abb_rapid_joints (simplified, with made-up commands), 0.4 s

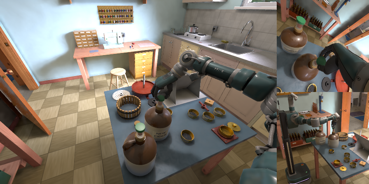R joints 110 70 -109 85 -51 71 116, 525 -318 294, 2 1 -100, 30 95 2, 31, tips 15 22 124, 25 67 125, 5 70 125, -10 43 56, -22 41 51. Torso joints 702. Base. Camera 132 -37 679, 75 -29 -60, -37 -93 0
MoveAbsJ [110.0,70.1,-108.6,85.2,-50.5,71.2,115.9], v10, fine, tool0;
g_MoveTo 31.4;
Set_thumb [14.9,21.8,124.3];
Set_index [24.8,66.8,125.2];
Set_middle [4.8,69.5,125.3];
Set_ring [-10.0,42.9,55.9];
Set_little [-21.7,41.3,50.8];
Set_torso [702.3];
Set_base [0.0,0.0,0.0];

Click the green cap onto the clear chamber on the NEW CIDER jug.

MoveAbsJ [107.7,70.0,-109.0,84.7,-50.3,69.5,114.2], v40, fine, tool0;
g_MoveTo 16.5;
Set_thumb [19.7,63.5,107.3];
Set_index [20.7,46.5,118.1];
Set_middle [5.2,47.9,116.1];
Set_ring [-10.3,42.3,56.1];
Set_little [-21.3,41.3,50.8];
Set_base [0.0,-0.1,0.0];
